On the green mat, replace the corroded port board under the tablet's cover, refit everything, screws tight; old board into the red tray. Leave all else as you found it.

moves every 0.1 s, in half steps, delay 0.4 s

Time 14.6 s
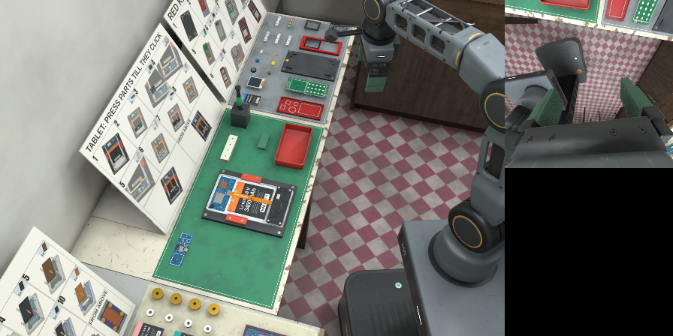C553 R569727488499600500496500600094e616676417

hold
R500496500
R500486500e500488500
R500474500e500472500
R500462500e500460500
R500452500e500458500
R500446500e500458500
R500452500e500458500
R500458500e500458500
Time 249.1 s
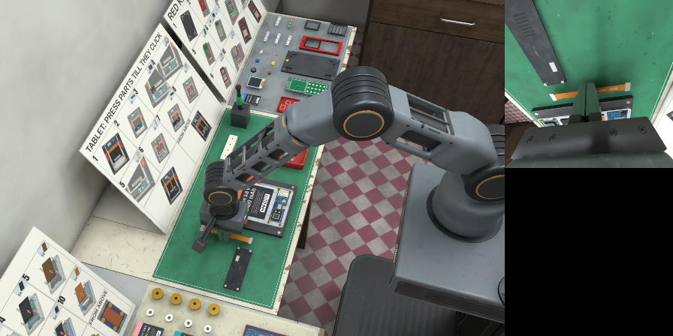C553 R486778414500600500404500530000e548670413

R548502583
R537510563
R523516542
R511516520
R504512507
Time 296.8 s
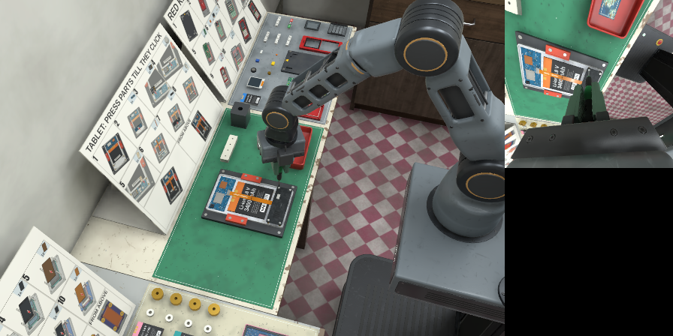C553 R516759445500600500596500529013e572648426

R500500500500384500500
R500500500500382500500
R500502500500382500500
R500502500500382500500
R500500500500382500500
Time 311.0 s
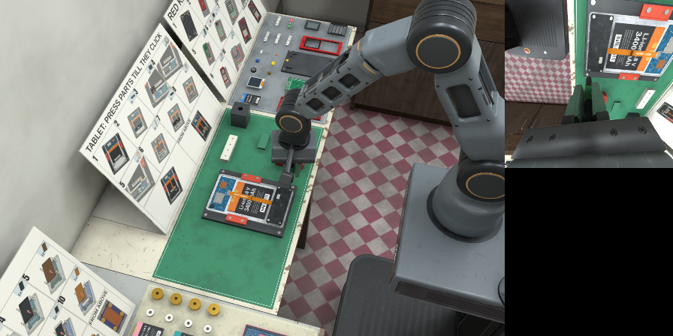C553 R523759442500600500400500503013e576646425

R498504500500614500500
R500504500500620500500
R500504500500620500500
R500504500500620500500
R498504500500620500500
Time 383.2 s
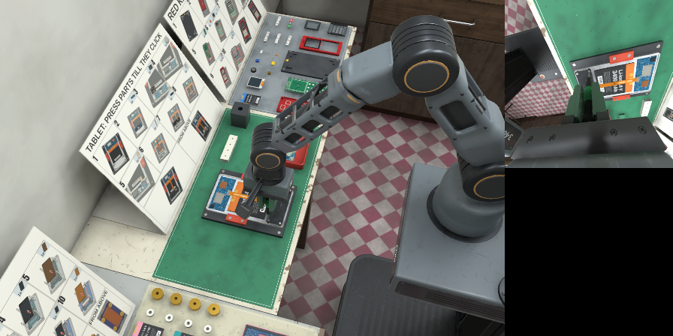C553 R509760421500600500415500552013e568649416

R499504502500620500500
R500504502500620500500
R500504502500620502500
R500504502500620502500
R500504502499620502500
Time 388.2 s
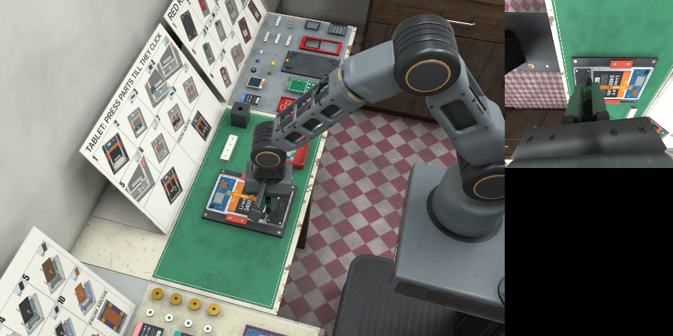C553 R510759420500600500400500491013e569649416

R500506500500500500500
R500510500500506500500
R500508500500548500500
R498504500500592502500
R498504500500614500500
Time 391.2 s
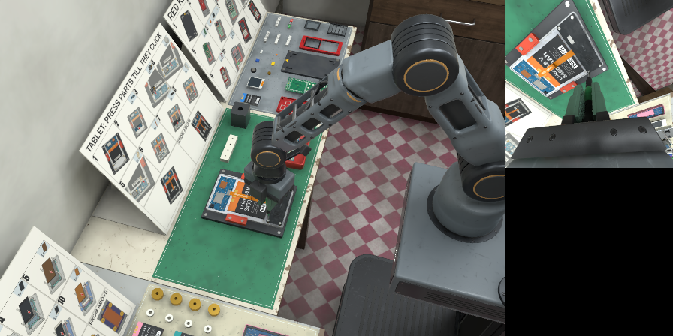C553 R510760421501600500563499423013e568649416

R498490500500458500500
R499494502500410500500
R499500502500386500500
R499500502500382500500
R500500500500382500500
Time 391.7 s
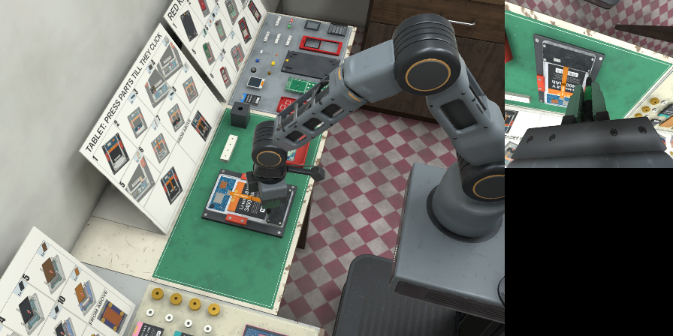C553 R510759421500600500528500404013e569649416

R498500500498382500500
R498500500498382500500
R498500500500380500500
R498500500500382500500
R498502499500382500500
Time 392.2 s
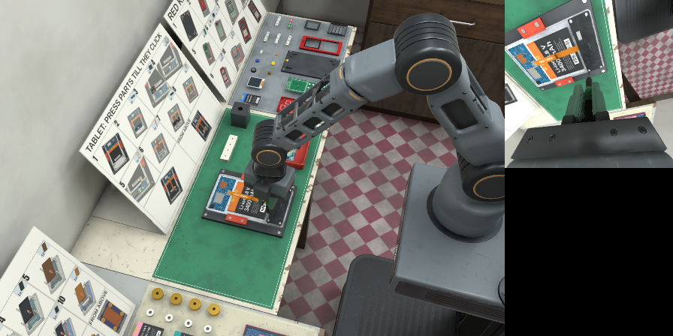C553 R510759421500600499597500478013e569649416

R498500499500382500500
R500500498500380500500
R500500498500380500500
R500502498500382500500
R500500498500382500500
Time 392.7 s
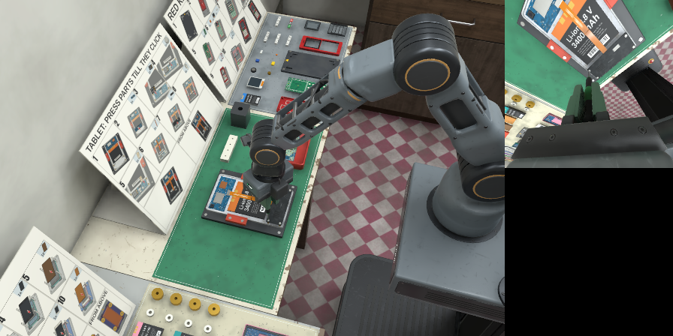C553 R509759421500600499565501576013e569649416

R501500498500382500500
R501500498500382500500
R501500498500382500500
R502500500500382500500
R502500500500380500500
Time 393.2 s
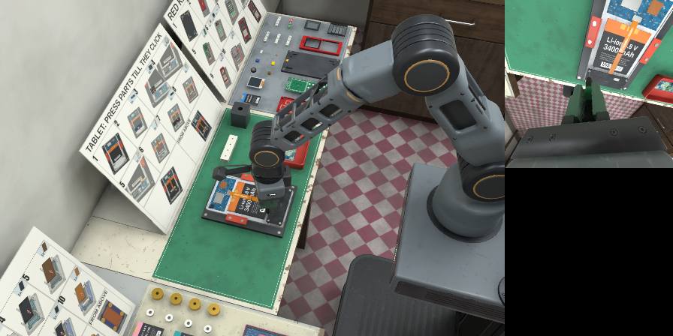C553 R509759421500600499463501593013e569649416

R502500500500380500500
R502500500500390500500
R502500500500430500500
R500500500500474500500
hold
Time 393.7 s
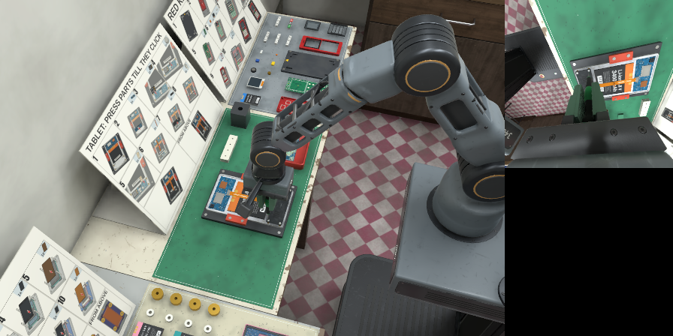C553 R509759420500600500401500510013e569649416

hold
R500506502498500500500
R500510500498506500500
R500508500500548500500
R498504499500592500500
R498504500500614500500
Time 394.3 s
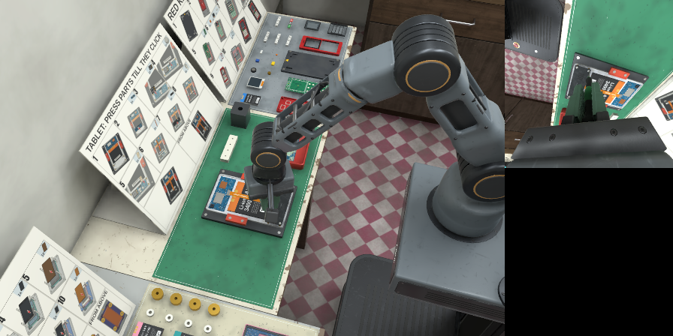C553 R510759420500600500402500479013e569649416

R498506500500620500500
R498506500500620500500
R498504500500620500500
R499504502500620500500
R499504502500620500500
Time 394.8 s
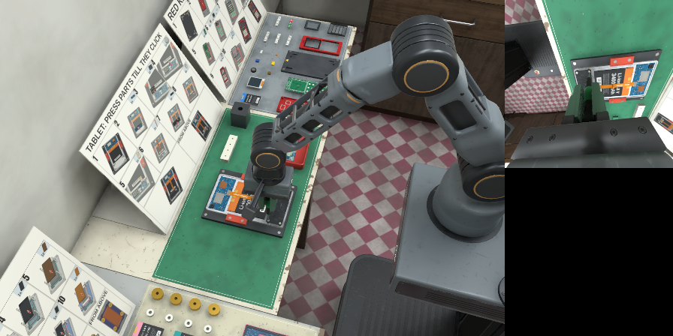C553 R509760421500600499410500543013e568650416

R499504502500620500500
R500506502500620500500
R500504502500622502500
R500504502500620502500
R500504502500620500500
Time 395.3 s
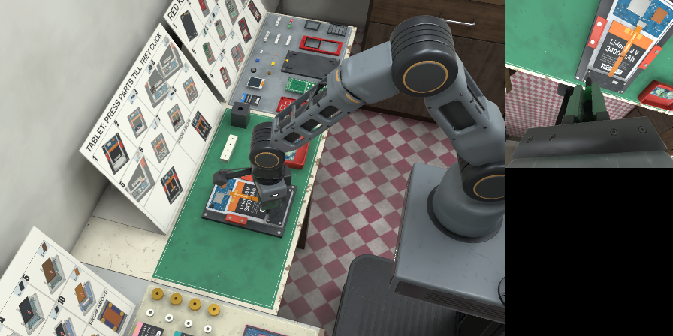C553 R509760421500600500495500600013e568650416

R500504500500620500500
R502504500500620502500
R502504500500620502500
R502504500499620502500
R500506500498620500500
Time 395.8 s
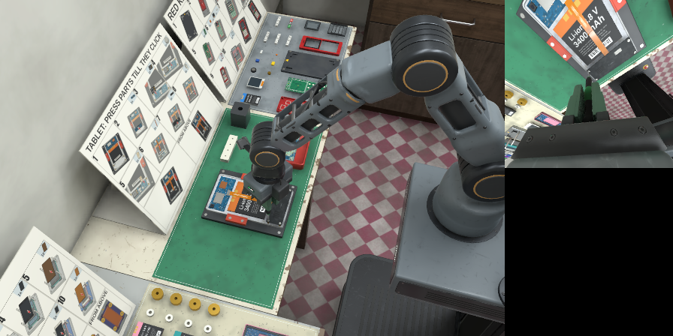C553 R509760422501600500586499550013e568650416

R500506500500620500500
R501504498500620500500
R501504498500620502500
R500504498500614502500
R500498498500574500500
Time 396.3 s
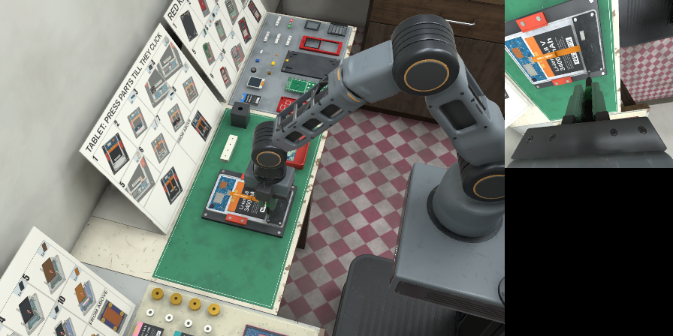C553 R510760422501600500585499447013e568649416

R500492498500520500500
R498490500498456500500
R499494502498408500500
R499500502500386500500
R499500502500384500500
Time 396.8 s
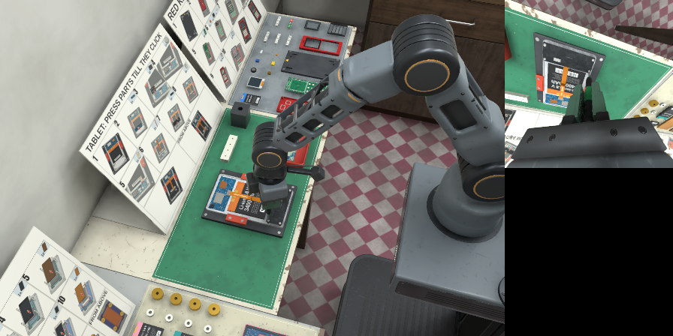C553 R510760421501600500515500401013e569649416

R498500500500382500500
R499500502500382500500
R498500500500382500500
R498500500500382500500
R498502499500382500500
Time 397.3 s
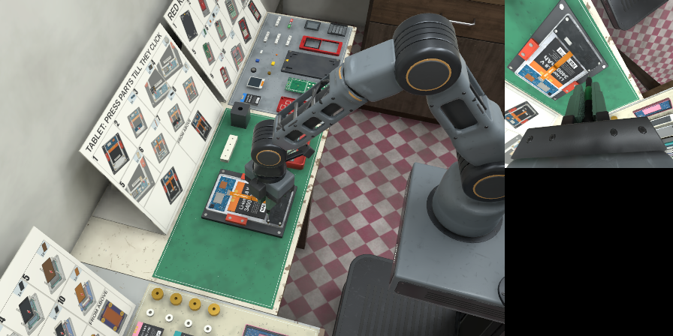C553 R510759421500600499585500448013e569649416

R500502498500388500500
R500500498500414500500
R500500500500442500500
R498500500500456500500
R500500500500460500500
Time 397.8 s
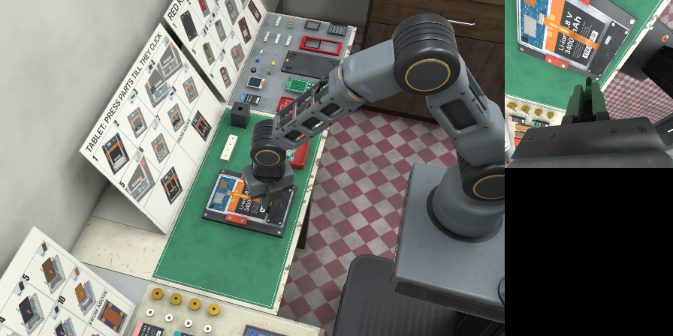C553 R509759421500600500586500551013e569649416

R500500500500462500500
R500500500500456500500
R500500498500430500500
R500500498500400500500
R500500498500384500500
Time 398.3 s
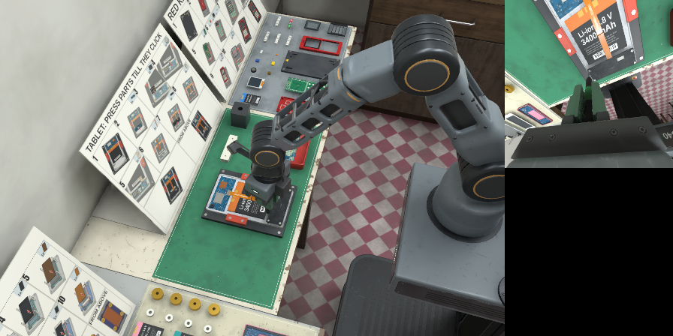C553 R509759421500600500550500587013e569649416

R500500498500382500500
R501500498500382498500
R501500498500382500500
R502500500500382500500
R504500499500382500500
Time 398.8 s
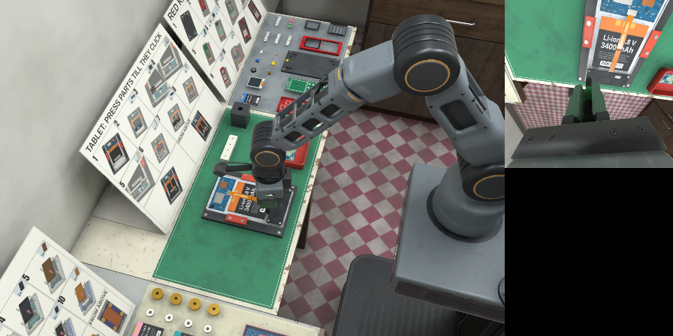C553 R509759421500600500473500596013e569649416

R502500500500382500500
R502500500500390500500
R500500500500428500500
hold
R500500500
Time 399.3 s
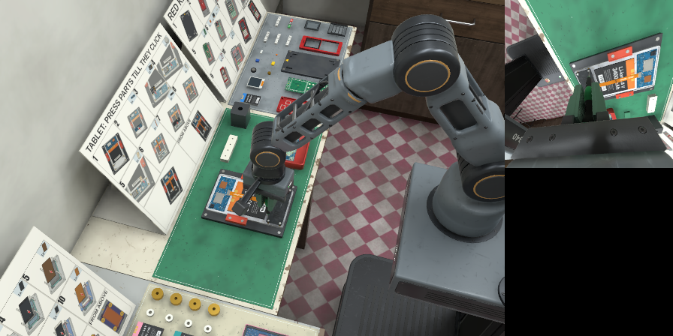C553 R509759420500600499402500521013e569649416

R500500500500500500500
hold
R500500500
R500506500
R500510500500508500500
R500508500500546500500
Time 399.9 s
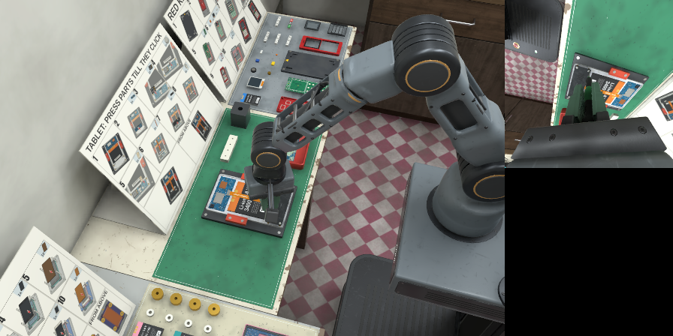C553 R510760420500600500402500479013e569649416

R498504500500586502500
R498504500500608500500
R498504500500612500500
R498504500500612500500
R498504500500612500500
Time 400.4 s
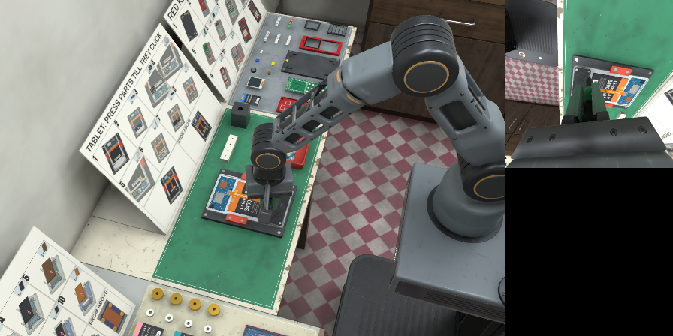C553 R510760420500600500401500510013e568649416

R499504502498614500500
R499504502499608502500
R500504500500578502500
R500504500500546500500
R500504500500528500500
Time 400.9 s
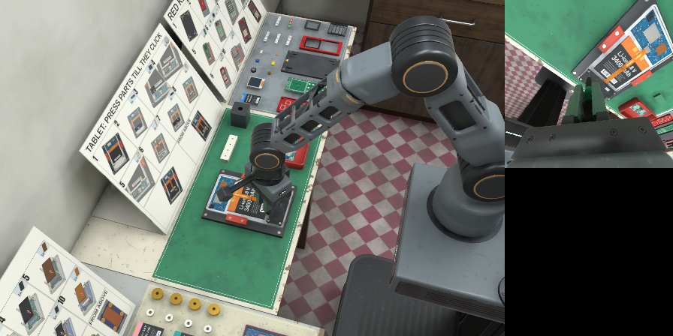C553 R509760421501600500457501590013e568650416

R500504500498524500500
R500504500500524500500
R500504500500524500500
R500504500500524500500
R500504500498524500500
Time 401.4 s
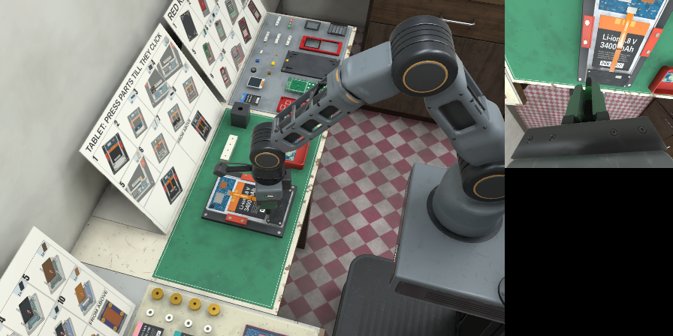C553 R509760421500600500501500600013e568650416

R500504500498524500500
R500504500500526500500
R500504500500526500500
R500504500500524500500
R500504500498524500500
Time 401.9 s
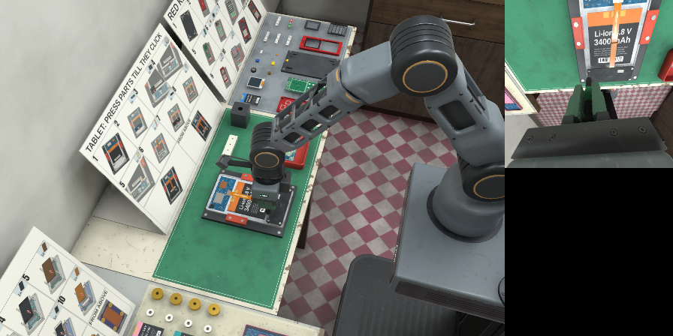C553 R509760421500600500522500597013e568650416

R500504500499524502500
R500504500500524502500
R500504500500524500500
R500500500500498500500
hold
